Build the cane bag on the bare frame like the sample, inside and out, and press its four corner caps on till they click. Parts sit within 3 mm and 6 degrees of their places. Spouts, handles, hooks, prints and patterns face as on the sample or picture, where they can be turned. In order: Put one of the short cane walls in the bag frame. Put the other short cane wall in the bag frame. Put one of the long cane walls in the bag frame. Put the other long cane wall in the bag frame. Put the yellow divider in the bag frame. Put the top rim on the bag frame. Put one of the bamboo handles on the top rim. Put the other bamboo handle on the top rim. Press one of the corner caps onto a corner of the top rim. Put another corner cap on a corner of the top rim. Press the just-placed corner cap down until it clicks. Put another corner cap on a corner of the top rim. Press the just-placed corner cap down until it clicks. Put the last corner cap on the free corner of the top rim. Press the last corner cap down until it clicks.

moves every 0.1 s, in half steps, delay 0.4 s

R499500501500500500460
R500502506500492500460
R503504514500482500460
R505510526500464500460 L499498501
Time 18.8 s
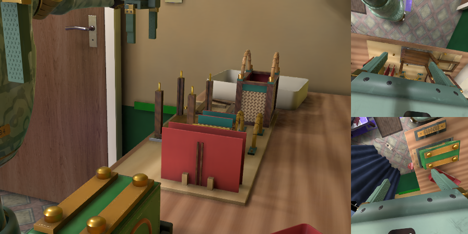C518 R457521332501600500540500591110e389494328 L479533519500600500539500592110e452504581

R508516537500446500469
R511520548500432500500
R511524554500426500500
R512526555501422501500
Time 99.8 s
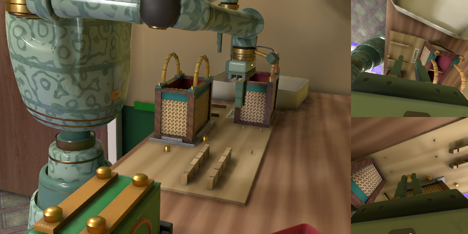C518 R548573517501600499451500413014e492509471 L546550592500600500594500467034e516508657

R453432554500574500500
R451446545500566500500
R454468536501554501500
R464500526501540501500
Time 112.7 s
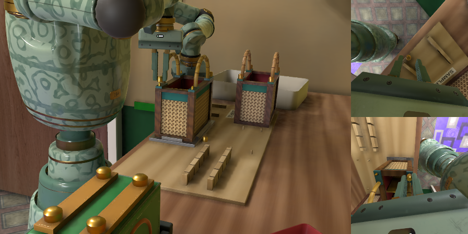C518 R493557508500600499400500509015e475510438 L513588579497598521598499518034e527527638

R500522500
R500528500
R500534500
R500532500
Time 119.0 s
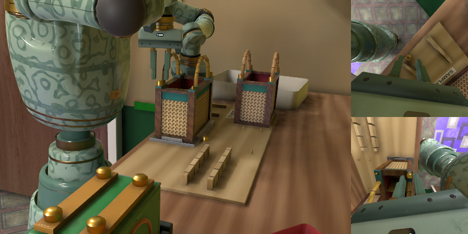C518 R493556508500600499400500509022e476510439 L513588579497598521598499518034e527527638

R499510501
hold
hold
R500500500500500500478
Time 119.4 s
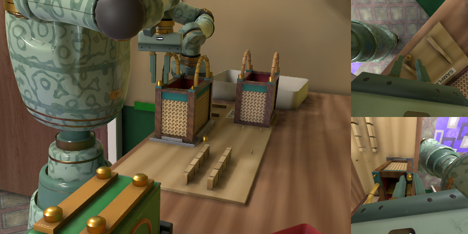C518 R493559508500600499400500509022e475511438 L513588579497598521598499518034e527527638

hold
hold
hold
hold
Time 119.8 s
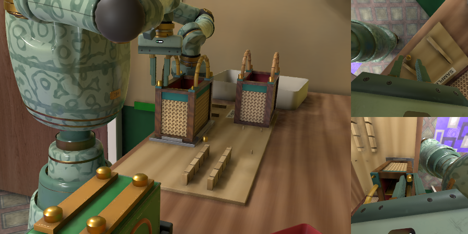C518 R493560508500600499400500509022e475512438 L513588579497598521598499518034e527527638

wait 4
R501500501
hold
hold
R501500501500500500509
hold
R501498501500500500509
R501496501501500499509
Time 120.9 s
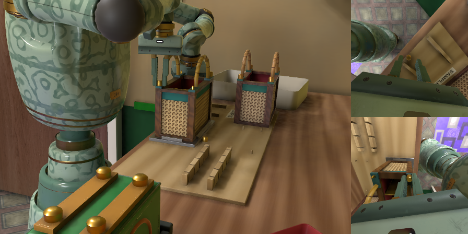C518 R493560508500600499400500509015e475512438 L512588579497598521598499518034e527527638

R501494501501500499509
R500494500500500500509
R499494501500500500509
hold
R497496500500500500509
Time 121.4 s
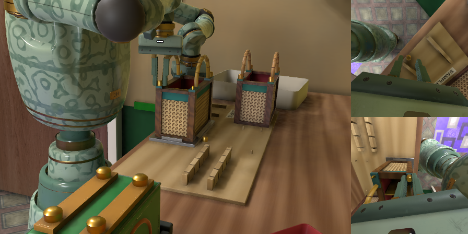C518 R493560508500600499400500509015e475512438 L512588579497598521598499518034e527527638

hold
hold
R500502500500500500490 L497510500e494514503
R500504500500500500518 L497524500
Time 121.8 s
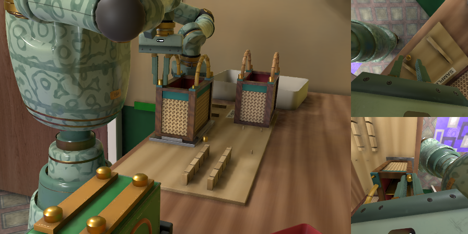C518 R493559508500600499400500509016e475512438 L513588579497598521598499518034e527527638

L499534501
L500536500
L499532501
L499524501
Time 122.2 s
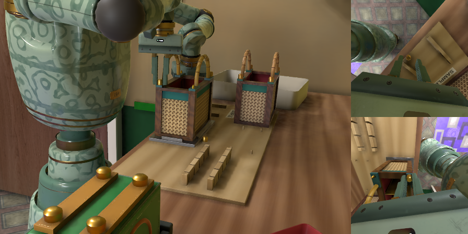C518 R493559508500600499400500509015e475512438 L512589579497598521598499518034e527528638

hold
L499502499
hold
L500500500500500500466
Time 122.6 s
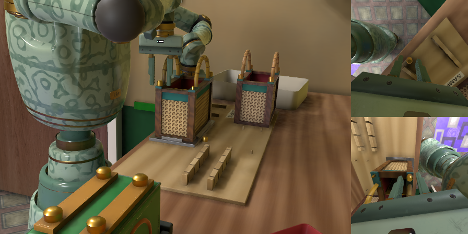C518 R493560508500600499400500509034e475512438 L512597579497598521598500517034e525533638

hold
hold
hold
hold
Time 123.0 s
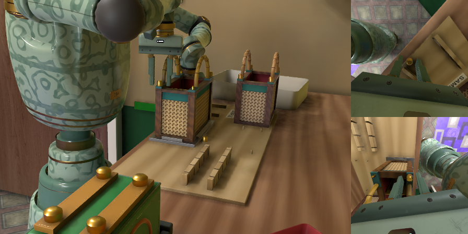C518 R493560508500600499400500509034e475512438 L512598579497598521598499518034e525534638

hold
R501488496500498500500 L499488501
R504476487501494499500 L499474501
R510472468504484499500 L497462497500500503500
R519474448506472500500 L496452493503502506500
R532484433510456502500 L493440484507508510500
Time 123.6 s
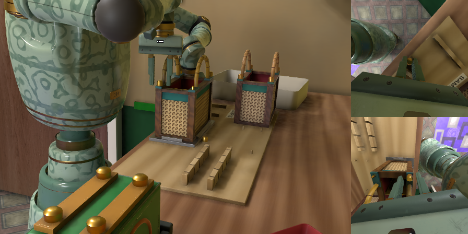C518 R493560508500600499400500509034e475512438 L512598579497598521598500518015e525534638

R546496427514442503500 L492426474510514513500
R555504439515434504500 L489418463508522511500
R559506460517428506500 L488412450506528506500
R561508494514426509500 L487414443500532500500
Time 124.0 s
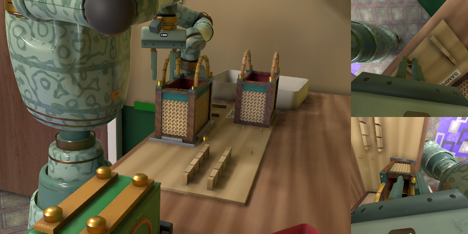C518 R495554501500600502400500496034e470508433 L512591578495598521599501517015e527529638

R563510522513426510500 L487420438494532497500e527448418
R562514549511432511500 L490432440492532494500
R558520569510436510500 L490442443490530493500
R546536570507450507500 L489456452490524493500
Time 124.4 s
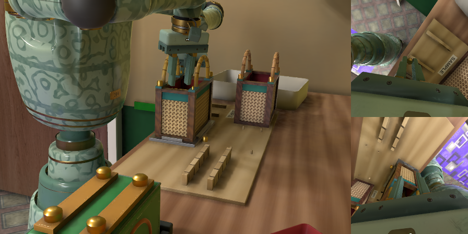C518 R507555488493599512413500450034e464505427 L510573571493596528600507502015e536518624

R532554558503466506500 L492470463493518496500
R516576537501480501500 L493488473496514499500
R505588520500490500500 L496504482499510499500
R500588508 L499508490500504500500
